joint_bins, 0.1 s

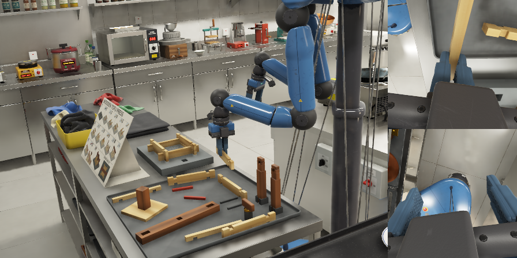R joints 20 -21 140 0 -104 -1, 324 -302 161, 24 -8 -97, -32 -95 0, 94. L joints -1 -12 121 0 -108 124, 355 210 89, 1 0 -100, 85 53 1, 11. Torso joints 794. Base. Camera -71 1766 719, 31 -90 -31, -95 -30 -7

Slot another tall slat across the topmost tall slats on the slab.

128 128 128 128 128 128 255 120 142 119 129 124 114 0 128 128 128 128
